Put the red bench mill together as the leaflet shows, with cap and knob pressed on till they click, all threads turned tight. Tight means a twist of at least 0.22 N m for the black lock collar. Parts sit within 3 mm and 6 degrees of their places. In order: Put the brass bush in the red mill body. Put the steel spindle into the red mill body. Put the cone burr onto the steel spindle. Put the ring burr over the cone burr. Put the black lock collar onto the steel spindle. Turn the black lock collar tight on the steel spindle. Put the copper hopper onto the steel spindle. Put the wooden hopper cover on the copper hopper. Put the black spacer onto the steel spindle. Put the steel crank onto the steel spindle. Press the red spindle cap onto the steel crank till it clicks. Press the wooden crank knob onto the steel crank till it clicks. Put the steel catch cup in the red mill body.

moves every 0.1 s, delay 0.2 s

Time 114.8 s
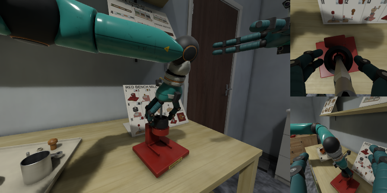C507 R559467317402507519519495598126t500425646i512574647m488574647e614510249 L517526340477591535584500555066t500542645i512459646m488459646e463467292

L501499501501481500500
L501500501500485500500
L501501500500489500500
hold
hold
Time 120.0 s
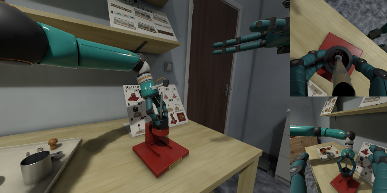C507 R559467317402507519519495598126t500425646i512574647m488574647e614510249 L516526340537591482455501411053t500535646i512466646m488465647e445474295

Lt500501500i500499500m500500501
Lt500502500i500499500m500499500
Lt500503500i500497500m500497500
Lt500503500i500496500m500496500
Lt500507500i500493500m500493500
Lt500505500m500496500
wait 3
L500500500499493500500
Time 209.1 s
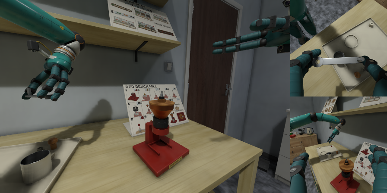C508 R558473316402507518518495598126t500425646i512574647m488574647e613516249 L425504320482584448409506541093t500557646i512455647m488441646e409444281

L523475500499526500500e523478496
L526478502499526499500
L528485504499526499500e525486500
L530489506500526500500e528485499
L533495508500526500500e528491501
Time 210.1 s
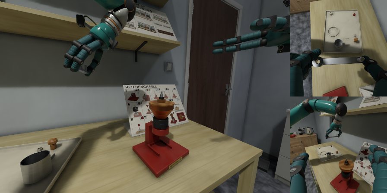C508 R557474316402507519518495598126t500425646i512574647m488574647e613516248 L457489326447584487487507599093t500557646i512455647m488441646e437431281

L547506512500526500500
L550508512500526500500
L550509513500526499500
L552508512500526499500
L553507511500526500500
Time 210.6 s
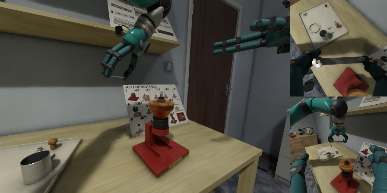C508 R557473316402507519518495598126t500425646i512574647m488574647e613516249 L484493334447584513536508593093t500558646i512455647m488441646e455435282

L551505509500524500500
L548504508500521499500
L545503507501519499500
L541503505501517500500
L535503503500515500500
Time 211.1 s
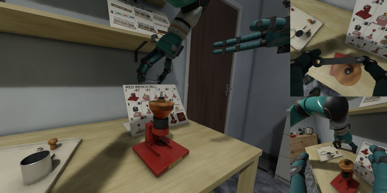C508 R557473316402507519518495598126t500425646i512574647m488574647e613516249 L511496339458584534572508569093t500558646i512455647m488441646e473442280

L529505503500513500500
L523506503500510500500
L515509502500506499500
L508509501501503499500
hold
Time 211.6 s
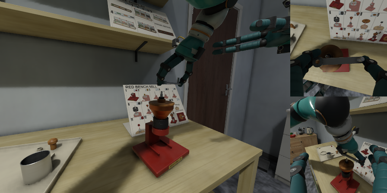C508 R558473316402507519518495598126t500425646i512574647m488574647e613516249 L526499341466584542585508553093t500558646i512455647m488441646e483448277

hold
hold
hold
L497501505499500500500
L494501509
L494502509499500500500
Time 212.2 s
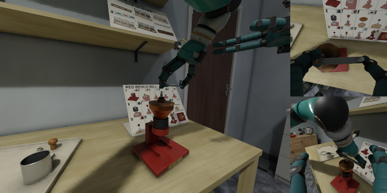C508 R557473316402507519518495598126t500425646i512574647m488574647e613516249 L526500342466584543585508552093t500558646i512455647m488441646e483448277

L496502507
L498502503500501499500
hold
L500499500500500500500
hold
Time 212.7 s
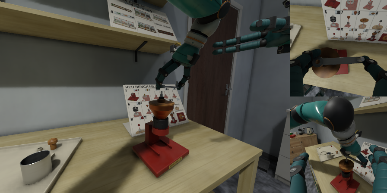C508 R557473316402507519518495598126t500425646i512574647m488574647e613516248 L524501345467584543586507551093t500558646i512455647m488441646e482449278

hold
hold
L500502500
L500504500
L501505500
L501505499
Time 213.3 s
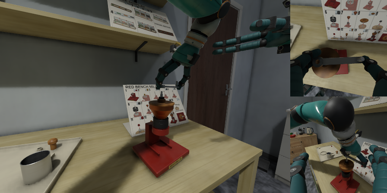C508 R557473316402507519518495598126t500425646i512574647m488574647e613516249 L524502345467584542586508551093t500558646i512455647m488441646e482450278

L500506499
L499505500
L500505500
L500505500m500518502
L500505500
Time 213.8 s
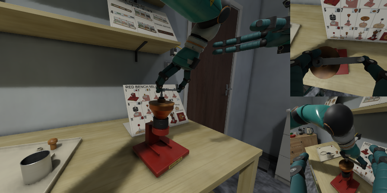C508 R557473316402507519518495598126t500425646i512574647m488574647e613516249 L524505345467584543586508551093t500558646i512455647m488441646e482451279

L500505500
L500505500
L501505500
L501505500
L500505499
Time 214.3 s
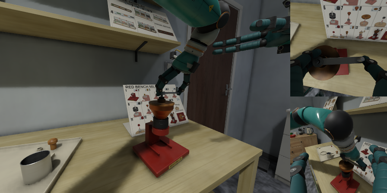C508 R557473316402507519518495598126t500425646i512574647m488574647e613516249 L524507345467584542586508551093t500558646i512455647m488441646e482452279

hold
L500501500
hold
hold
Lt500492500m500513501
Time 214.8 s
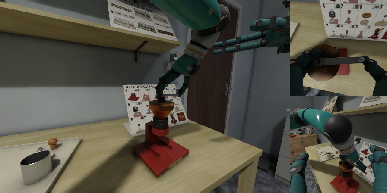C508 R557473316402507519518495598126t500425646i512574647m488574647e613516249 L525509345467584543586508551093t500558646i512455647m488441646e482453279

Lt500497500m500504501
Lt500501500i500499500m500499500
Lt500502500i500497500m500498500
Lt500503500i500496500m500497500
Lt500504500i500495500m500496500
Lt500507500i500484500m500492500
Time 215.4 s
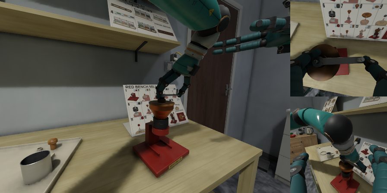C508 R557474316402507519518495598126t500425646i512574647m488574647e613516249 L525509345467584542586508551097t500560646i512453648m488439646e482453279

Lt500504500i500485499m500496500
Lm500500501
Lm500504500
L500499500
L500492499m500502500
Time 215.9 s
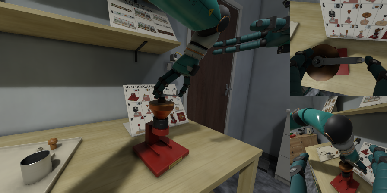C508 R557473316402507519518495598126t500425646i512574647m488574647e613516249 L525509345467584542586508551112t500565646i512437647m488434647e482453279

L501484497
L504479494
L506479490
L506483489
L505488490
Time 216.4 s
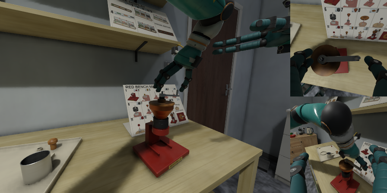C508 R557473316402507519518495598126t500425646i512574647m488574647e613516249 L526502343467584542586508551112t500565645i512437647m488436647e482450278

L503495494
hold
hold
hold
L489494499t500491500i500508500m500508500e489487502
L476489499500499500500t500488500i500512500m500512500
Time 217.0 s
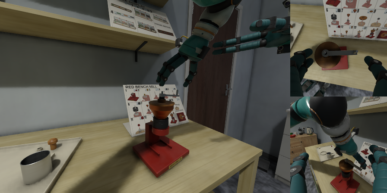C508 R557474316402507519518495598126t500425646i512574647m488574647e613516249 L528498339467584542586508551112t500565645i512437647m488436647e483447276

L459489499499498500500t500489500i500512500m500512500
L447494498t500493500i500512500m500512500
L440494497498499501500t500496500i500512500m500512500
L439494496498498501500t500496500i500512500m500512500
L439493497t500494500i500512500m500512500
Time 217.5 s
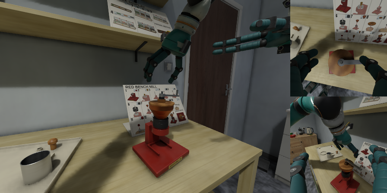C508 R557474316402507519518495598126t500425646i512574647m488574647e613516249 L508494338466585542585508552085t500553646i512451647m488451647e459433280

L440493497499498501500t500491500i500512500m500512500e448484494
L439492497498498502500t500490500i500512500m500512500
L440492497t500491500i500512500m500512500
L439492497498498501500t500489500i500511500m500512500
L439494496498498501500t500488500i500505500m500505500
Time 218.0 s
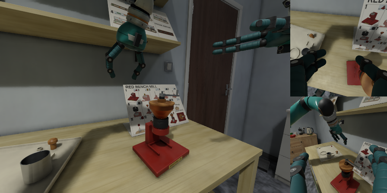C508 R558473316402507519518495598126t500425646i512574647m488574647e613516249 L474490336464585539583511554057t500543646i512469647m488468647e429425277

L439496496498498501500t500488500i500504500m500505500e454499482
L439498497t500488500e455502480
L440499497499499502500t500495499i500507499m500507499e457505479
L439500497499498502500t500497500i500501500m500501500e460508479
L440501497499498501500t500494499i500504499m500504499e462510478
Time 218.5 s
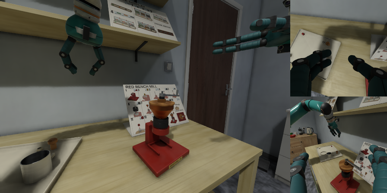C508 R558473316402507519518495598126t500425646i512574647m488574647e613516249 L441488334462585536582513556031t500526646i512477647m488478647e403426266

L439505497498498501500t500498500i500498500m500498500e463513477
L440511497e467516478
L442516497499499501500e470517479
L444523497499498501500e473519481
L445524497e476518480
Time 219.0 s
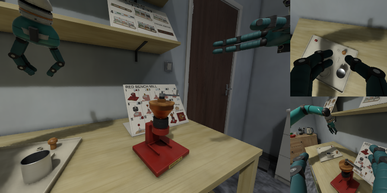C508 R557473316402507519518495598126t500425646i512574647m488574647e613516249 L407491332459585533580516558026t500523645i512479646m488479646e384434254

L446527497499499501500e480517483
L446529497499499501500e482518484
L450532498499499501500e484519487
L453539497499499501500
L458542498500499501500
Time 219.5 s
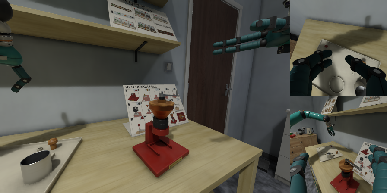C508 R557474316402507519518495598126t500425646i512574647m488574647e613517249 L377506331457585530578518560027t500523645i512478646m488479646e373444245

L462547498500499501500
L464550497
L466550497
L470547498500499500500
L475544499e501518513
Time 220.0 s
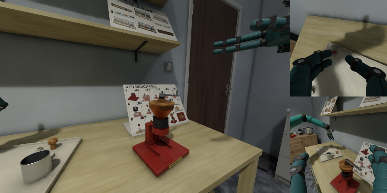C508 R557473316402507519518495598126t500425646i512574647m488574647e613516249 L354531329455585528577520561027t500523645i512478646m488479646e370452246

L480540499e500519510
L487534499500500500500e501517510
L493526499
L498521499
L500510500
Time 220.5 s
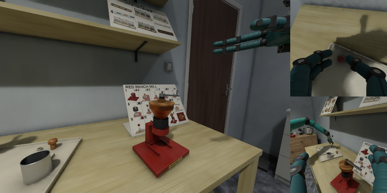C508 R557473316402507519518494598126t500425646i512574647m488574647e613516248 L343553328455585527576520562027t500523645i512478646m488479646e371461252

hold
hold
hold
hold
L500502501
L500504502
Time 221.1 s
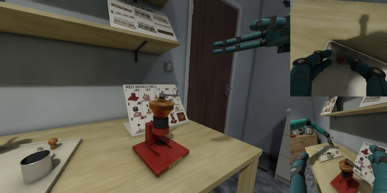C508 R557473316402507519518495598126t500425646i512574647m488574647e613516249 L343557329455585528576520562027t500523645i512478646m488479646e371462253

L500506502500500501500
L500506501
L500506500
L500505500
L500505500
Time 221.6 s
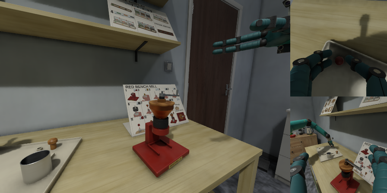C508 R557473316402507519518495598126t500425646i512574647m488574647e613516249 L343560329454585527576521562027t500523645i512478646m488479646e372464255

L500505500
L501505500
L500500500
Lt500501501
hold
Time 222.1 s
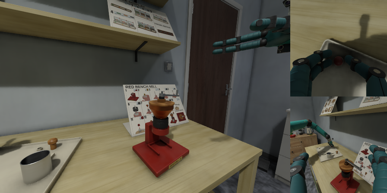C508 R557473316402507519518495598126t500425646i512574647m488574647e613516249 L343561329454584528576521562027t500522645i512478646m488479646e372465256

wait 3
Lt500499500i500501500m500501500
Lt500495500i500504500m500504500
hold
L500500500t500495500i500504500m500504500
Lt500495500i500504500m500504500
Li500504500m500504500
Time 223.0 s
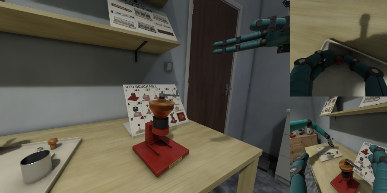C508 R557473316402507519518495598126t500425646i512574647m488574647e613516249 L343561329454585528576521562020t500518645i512481646m488482646e372465256

Lt500499500i500504500m500500501
Lt500498499i500501500m500502499
Lt500494498i500502499m500505498
Lt500491496i500504498m500507497
hold
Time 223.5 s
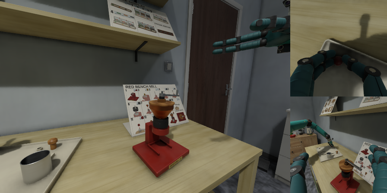C508 R557473316402507519518495598126t500425646i512574647m488574647e613516249 L343561329454585527576521562014t500516646i512486646m488483647e372465256

Li500504499m500509497
Lt500494498
Li500501500
hold
hold
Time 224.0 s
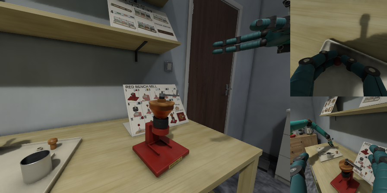C508 R557473316402507519518495598126t500425646i512574647m488574647e613516249 L343561329454584528576521562009t500513644i512490645m488483647e372465256

hold
hold
L500494500
L501489500
L501492500
hold
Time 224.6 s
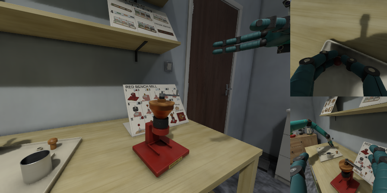C508 R557473316402507519518495598126t500425646i512574647m488574647e613516249 L343559329454584528576521562009t500513645i512490644m488483647e372463255

hold
L502493500
L507485500
L519480501500501500500
L531480501
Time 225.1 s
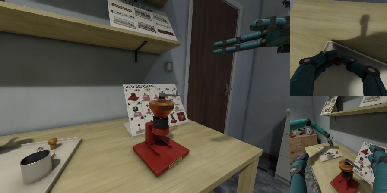C508 R557473316402507519518495598126t500425646i512574647m488574647e613516249 L344555329454585528576521562009t500513645i512490644m488483647e371462253

L543481502499501500500
L549483502499502500500
L552483502500502500500e507490507
L553483501500502500500e509490510
L552483501500502500500e511491513
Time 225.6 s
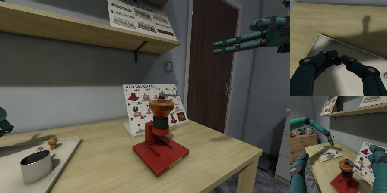C508 R557473316402507519518495598126t500425646i512574647m488574647e613516249 L368545330455585529578521559009t500513645i512490644m488483647e373457253

L551483502500502500500
L553482502500502500500m500511496
L552483501499502500500
L552483502499502500500
L551483502500502500500e524488521
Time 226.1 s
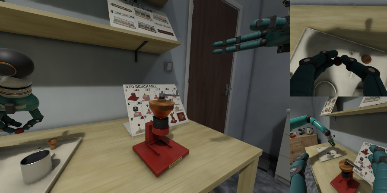C508 R557473316402507518518495598126t500425646i512574647m488574647e613516249 L394536331456584531580521556009t500513645i512490644m488483647e378453260

L552483501500502499500
L552483501500502500500
L552483502499502500500
L552483502499502500500
L552483502500502500500
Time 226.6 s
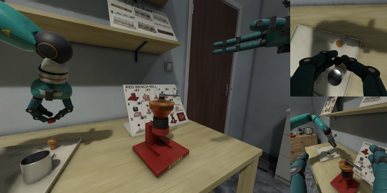C508 R557473316402507519518495598126t500425646i512574647m488574647e613516249 L426526332458585532582521553009t500513645i512490644m488483646e395447274

L553483502500502500500e539490518
L552482502500502500500
L552482501500502500500
L552483501500502499500
L552483502500502499500
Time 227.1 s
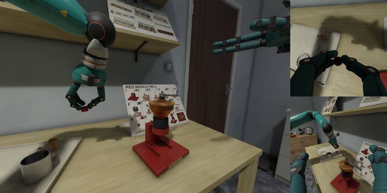C508 R557473316402507519518495598126t500425646i512574647m488574647e613516249 L455516333459585533584522550009t500513645i512490644m488483646e415443283

L552483502501502500500
L553483501501502500500e546494504
L553483501500502500500
L551482502500503500500
L549484502
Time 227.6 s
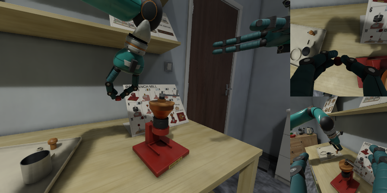C508 R557473316402507519518494598126t500425646i512574647m488574647e613516249 L484506333460585535586521547009t500513645i512490644m488483646e440440286

L546485501500502500500
L542487501
L537489501501502500500
L532491501
L527495501
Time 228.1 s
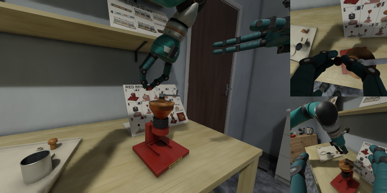C508 R557473316402507519518495598126t500425646i512574647m488574647e613516249 L508499334461585536588521543009t500513645i512490644m488483646e463442284

L519501500500501499500
L512506500
L505505501
hold
hold
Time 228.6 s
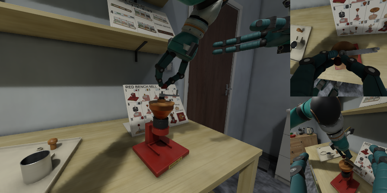C508 R557473316402507519518495598126t500425646i512574647m488574647e613516249 L518499334462585536588521542009t500513645i512490644m488483646e472445282

hold
L499501506501500501500
L497502511
L497503511500500501500
L498502509
hold
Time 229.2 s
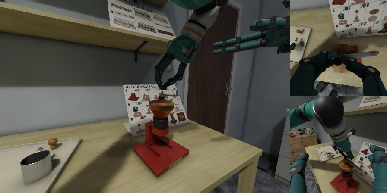C508 R557473316402507519518495598126t500425646i512574647m488574647e613516249 L517500338461585537588522542009t500513645i512490644m488483646e473447282

L500500501
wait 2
L500501500
L500503500
L500505500t500495499m500511496
L500506500
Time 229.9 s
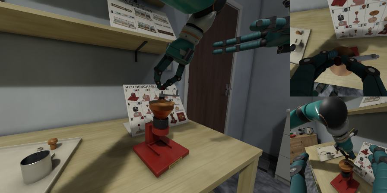C508 R557473316402507519518495598126t500425646i512574647m488574647e613516249 L517500339461584537588522542009t500513645i512490644m488483646e474448282

L500505500
L500505501t500493498i500501500
L500505501
L500506500
L500500500
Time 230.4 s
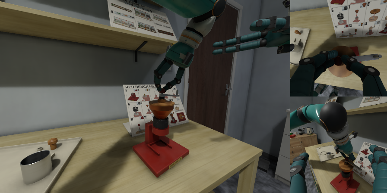C508 R557473316402507519518495598126t500425646i512574647m488574647e613516249 L516503339461584537588522542010t500514646i512491645m488484646e474449282

L500499500
hold
hold
hold
hold
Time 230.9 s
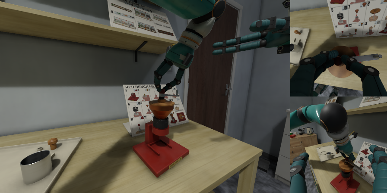C508 R557474316402507519518495598126t500425646i512574647m488574647e613516249 L516503339461584537588522542009t500514646i512491644m488484646e474449282

Li500499500m500509497
Lt500495498
L500501500t500491496i500502499m500512496
L500502500t500486493i500506497m500516494
L500503500t500484492i500507497m500518493
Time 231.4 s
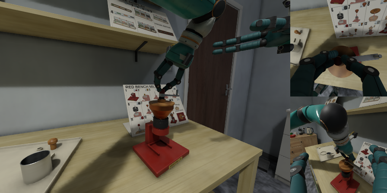C508 R557473316402507519518495598126t500425646i512574647m488574647e613516249 L516503339461584537588522542009t500514646i512491644m488484646e474449282

L500504500t500484493i500506498
L500505500m500520492
L500506500
L500507500t500487494m500520493
L500507500m500519493
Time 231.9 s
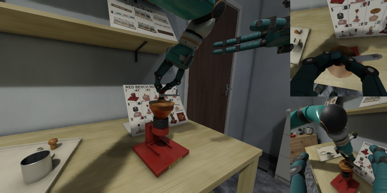C508 R557473316402507519518495598126t500425646i512574647m488574647e613516249 L516504339461584537588522543004t500511644i512498642m488482646e474449283

L500507500t500489495i500499500
hold
hold
L500500501500500500500
hold
